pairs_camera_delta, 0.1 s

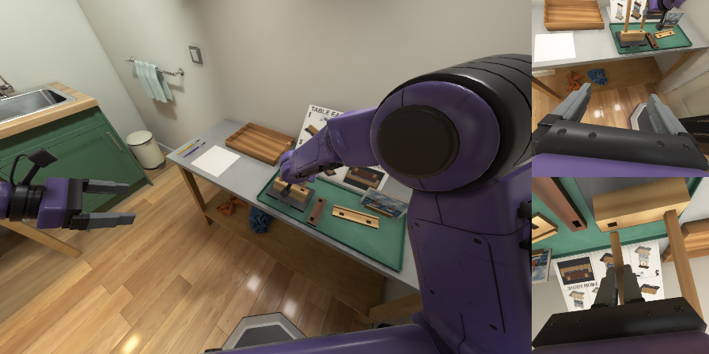R 155 -16 668, 37 5 93, -85 -39 36, 15. L -333 61 417, 63 13 77, 58 58 -57, 94. Camera 632, 0 -69 -73

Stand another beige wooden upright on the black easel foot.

R: position x=+0 y=+2 z=+1 grip=-15 | L: position x=+0 y=+0 z=+0
